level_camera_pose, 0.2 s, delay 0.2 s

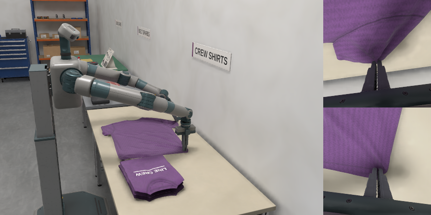R 169 933 1832, 0 100 0, 95 0 32, 4. L 137 920 2327, 44 88 15, -32 0 95, 4. Base. Camera 1750, 0 33 94, 100 -1 0
R542733708500600500595500532004 L534730832544588515468500595004 B500500500

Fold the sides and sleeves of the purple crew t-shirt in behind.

R543732709500600500595500532015 L534730832544588515468500595001
